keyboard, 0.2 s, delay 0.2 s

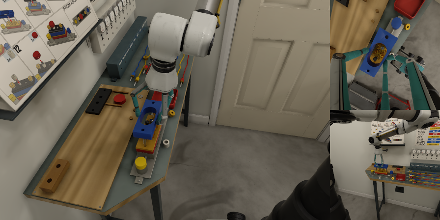R -39 540 484, -13 99 2, 97 13 -22, 37, tips 0 -59 199, 7 4 200, -6 4 200. Base. Camera 663, -2 72 69, 100 3 0

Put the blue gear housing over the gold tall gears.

> f5 x15
